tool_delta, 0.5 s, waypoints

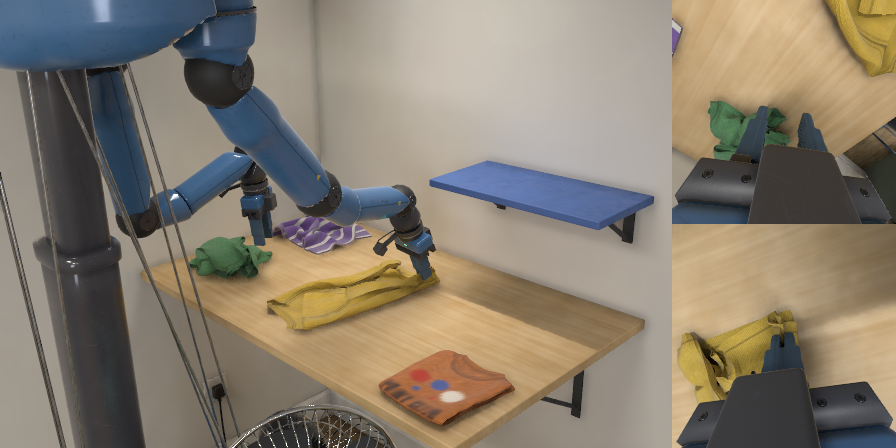R 190 778 1753, 28 93 22, 57 2 -82, 4. L -212 694 1823, 8 100 3, -31 5 -95, 39. Base. Camera 815, -1 34 94, 100 4 0

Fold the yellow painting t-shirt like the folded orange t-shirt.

R499493503500500500516 L500500500 B500500501
